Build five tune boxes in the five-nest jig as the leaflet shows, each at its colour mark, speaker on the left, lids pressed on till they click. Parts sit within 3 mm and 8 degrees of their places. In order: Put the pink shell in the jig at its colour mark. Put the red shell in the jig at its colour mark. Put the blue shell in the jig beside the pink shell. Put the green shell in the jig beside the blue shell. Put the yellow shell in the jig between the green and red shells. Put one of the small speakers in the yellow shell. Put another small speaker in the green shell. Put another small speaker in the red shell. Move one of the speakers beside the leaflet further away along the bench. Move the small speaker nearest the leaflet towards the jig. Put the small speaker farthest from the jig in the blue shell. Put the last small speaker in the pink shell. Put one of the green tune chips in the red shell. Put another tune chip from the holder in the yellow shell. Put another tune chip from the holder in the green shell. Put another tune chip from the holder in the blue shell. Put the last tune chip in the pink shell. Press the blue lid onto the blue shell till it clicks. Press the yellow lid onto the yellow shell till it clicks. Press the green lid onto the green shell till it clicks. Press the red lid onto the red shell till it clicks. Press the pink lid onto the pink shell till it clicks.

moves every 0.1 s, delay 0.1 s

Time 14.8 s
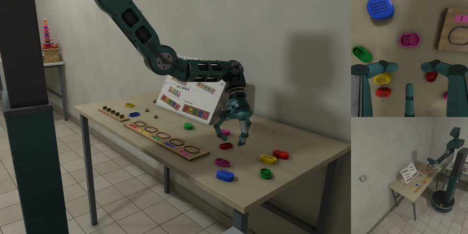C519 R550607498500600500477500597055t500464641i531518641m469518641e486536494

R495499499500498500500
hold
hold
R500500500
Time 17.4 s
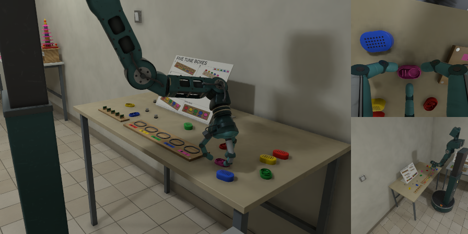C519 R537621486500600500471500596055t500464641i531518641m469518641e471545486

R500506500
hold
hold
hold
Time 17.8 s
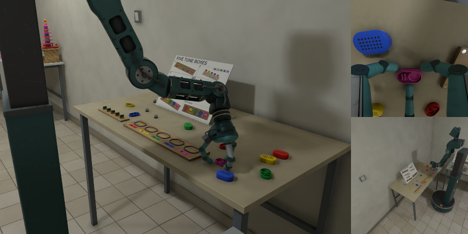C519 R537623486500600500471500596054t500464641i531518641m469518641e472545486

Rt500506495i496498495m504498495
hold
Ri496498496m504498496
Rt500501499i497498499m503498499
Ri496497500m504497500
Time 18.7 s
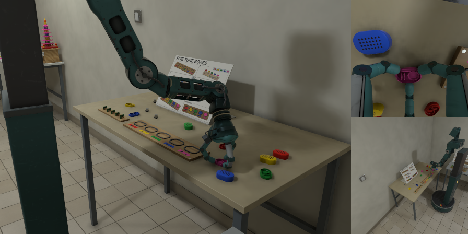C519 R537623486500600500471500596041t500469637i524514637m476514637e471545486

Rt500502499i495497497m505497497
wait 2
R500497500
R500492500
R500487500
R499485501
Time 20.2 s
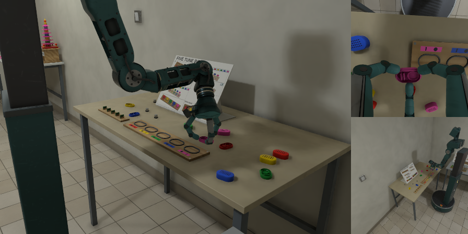C519 R522608502500600499481501598041t500469637i524514637m476514637e461548489

R479516515
R488515508501501500500
R495509504
hold
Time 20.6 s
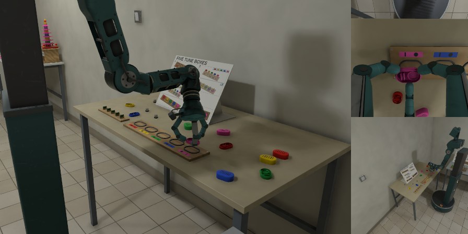C519 R512614509500600499485501599041t500469637i524514637m476514637e456549489

R500501500
hold
hold
hold
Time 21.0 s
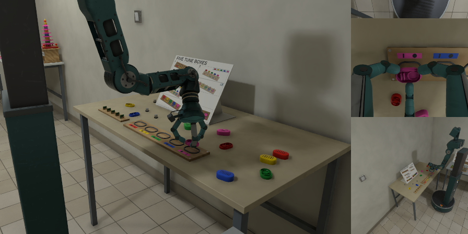C519 R512615510500600500485500599041t500469637i524514637m476514637e456549489

R500502501500502500500
R500504502501503500500
R500506502501503500500
R500507501500503500500
R500507501i496497498m504497498
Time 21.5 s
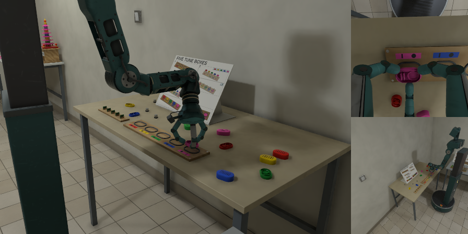C519 R512616510500600501488499599041t500469637i524514637m476514637e456549490

R500507500
R500506500
R500506500
R500505500
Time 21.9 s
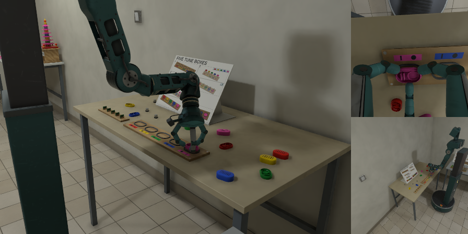C519 R512619510500600500490500599041t500469637i524514637m476514637e457549490

R500503500
R500501500
R500501500t500503498i496497498m504496498
Ri496497498m504496498
Ri496497498m504496498
Rt500502499i497498499m503497499
R500500500t500501500i499499500m501499500
Rt500499500i501500500m499500500
Rt500498500i501501500m499501500
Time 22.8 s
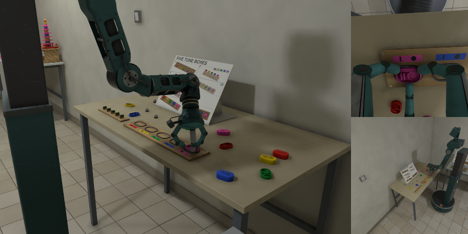C519 R512621510500600500490500599041t500469637i524514637m476514637e457549490

R500500500t500497500i502501500m498501500
Rt500497501i503502500m497502500
Rt500496505i506504505m494503505
Rt500497504i505503504
hold
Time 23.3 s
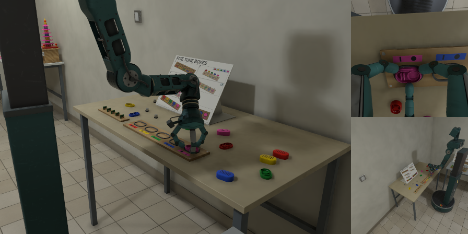C519 R512621510500600500490500599048t500465638i527516638m472516638e457549490

R500500500m499501501
R500497500t500499501
R500494500t500499500
R500489500
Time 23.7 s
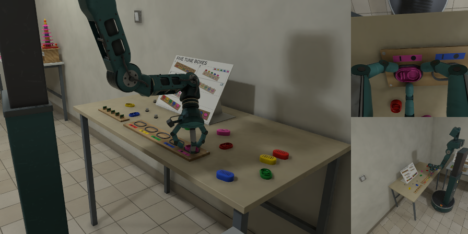C519 R512620510500600500490500599054t500464641i531518641m469518642e457549490

R500486500t500500501
R500485502502498499500t500500501
R500485504503495498500
R501481507504493497500
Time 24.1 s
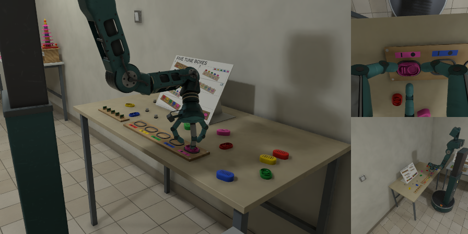C519 R512615511501600501489499599054t500464641i531518641m469518641e456549490

R502477509506492497500
R501481507505493497500
R501488504504496497500
R500495502502498499500
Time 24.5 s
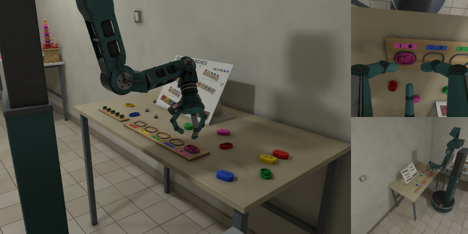C519 R513606514505600509478493597054t500464641i531518641m469518641e453550487

hold
hold
hold
hold
B504500500
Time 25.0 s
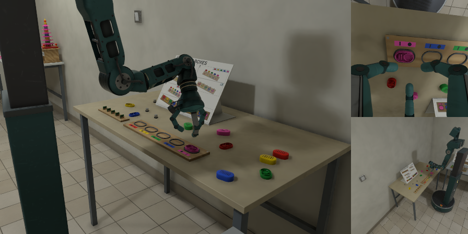C519 R513605515506599510476491597054t500464641i531518641m469518641e452550487

B514500500
B529500500
R504501502500500500500 B543500500
R505502503 B553500500
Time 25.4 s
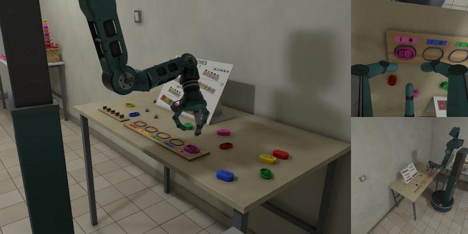C519 R517604517506599511476491597054t500464641i531518641m469518641e457550490

B558500500
B558500500
B553500500
B544500500
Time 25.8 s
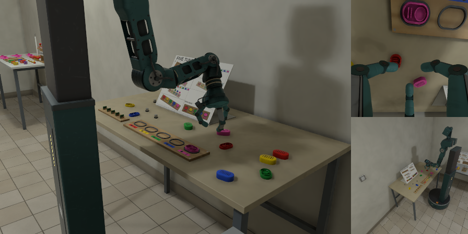C519 R539605529506599510476491597054t500464641i531518641m469518641e478550501

B533500500
B517500500
hold
hold
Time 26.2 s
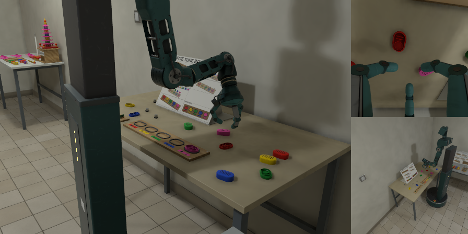C519 R552605536505599510476491597054t500464641i531518641m469518641e491550508

hold
hold
hold
hold
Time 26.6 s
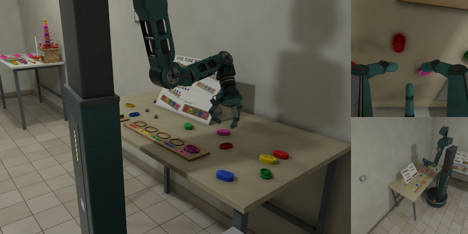C519 R551604535506599511476491597054t500464641i531518641m469518641e490550508

hold
hold
R498500498500499500500
R497503493498495501500
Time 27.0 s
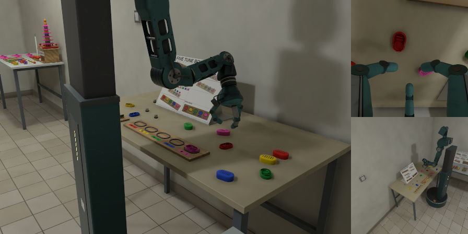C519 R551605536506599511476491597054t500464641i531518641m469518641e490550508

R495507485495491502500
R491513477493486503500
R488519472493483503500
R490519478495486502500
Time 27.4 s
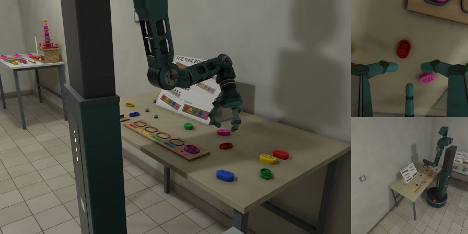C519 R549608530502600505464496593054t500464641i531518641m469518641e487551505

R494515488497491500500
R497508496
hold
hold
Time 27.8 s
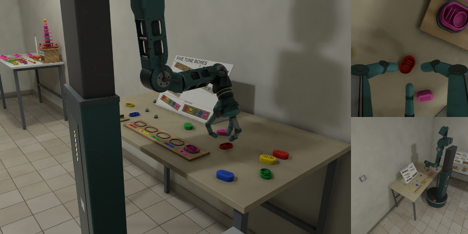C519 R546614523500600500451500587054t500464641i531518641m469518641e482551502

hold
R500500500
hold
hold
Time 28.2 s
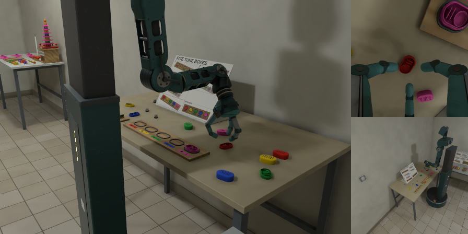C519 R546614523500600500451500587054t500464641i531518641m469518641e482551502

R501504501
R501509501
R501513500
R501514500
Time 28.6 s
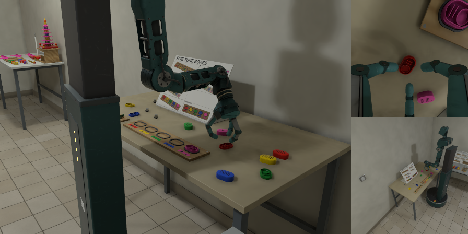C519 R546616523500600500451500587054t500464641i531518641m469518641e483551502

R501513500
R500512501
R500509500
R500506500500499500500
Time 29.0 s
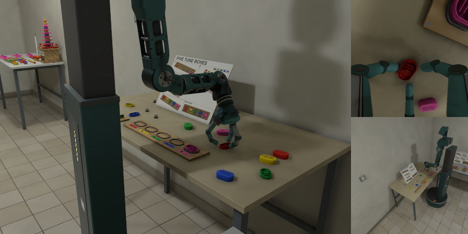C519 R546622523500600500451500587054t500464641i531518641m469518641e484551503

hold
hold
hold
Rt500505495i496498496m504498495
hold
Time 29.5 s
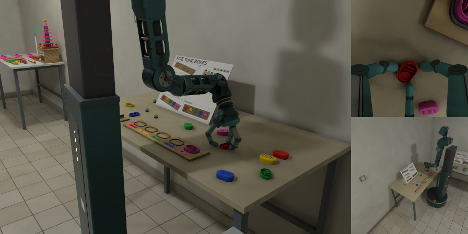C519 R546623523500600500450500587054t500464641i531518641m469518641e484551503

Ri496498496m504498496
Ri497498499m503498499
Ri496498500m505497500
Rt500501500i495497500
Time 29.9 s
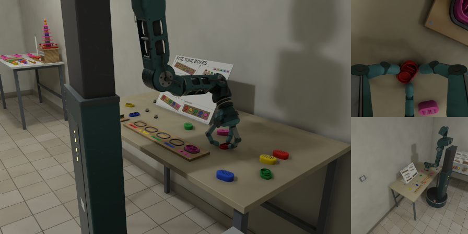C519 R546623523500600500450500587044t500469636i526515637m473515637e484551503

Rt500502500i495497499m505497499
Rt500498501i499499499m501500499
Rt500501500i497498498m503498498
Rt500503499i495497497m505497497
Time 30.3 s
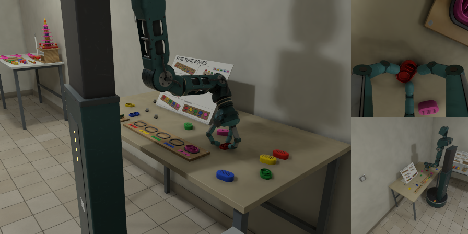C519 R546623523500600500450500587040t500469637i523514637m477513637e484551503

Ri496498498m504498498
Rt500504498
hold
Ri496497498
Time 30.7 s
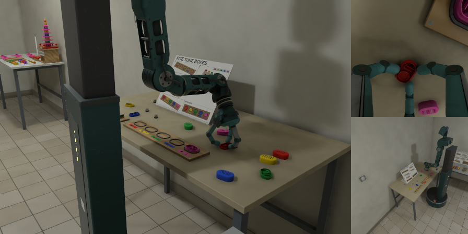C519 R546623523500600500450500587039t500468637i523513636m477513636e484551503

Ri496497498
R500498500
R500495500
R500490500
R500486500
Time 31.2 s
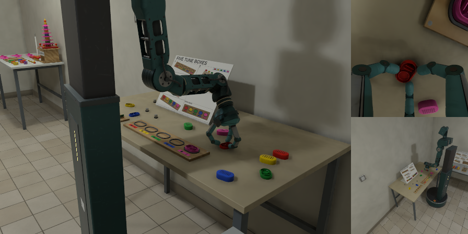C519 R546622523500600500450500587039t500468637i523513636m477513636e484551503

R498482503500498500500i497497498m503497498
R493478507499494501500i497497498m503497498
R482475515498487501500i497497499m503497499
R469475525498480502500i497497499m503497499
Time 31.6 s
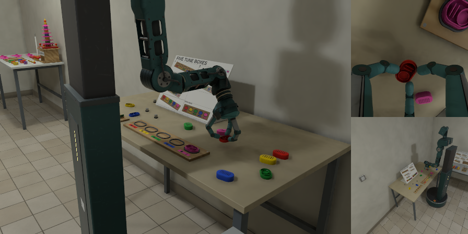C519 R545615525500600500447500585039t500468637i523513636m477513636e482551502

R459481532498476502500i497497499m503497499
R453491535499473502500i497496498m503496498
R450499535500472503500i497496498m502496498
R449503534500472503500i497496498m502496498
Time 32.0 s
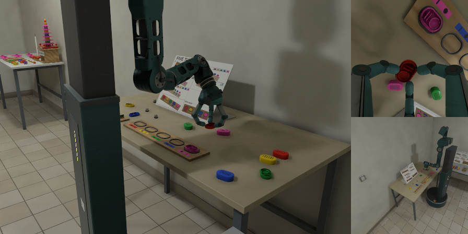C519 R529607537499600496422502563039t500468637i523513637m478513637e477552497

R448504534501473503500i498496498m502496498
R448503534501472503500i498496498m502496498
R448502533501472503500i498496498m502496498
R447502532502472502500i498496498m502496498
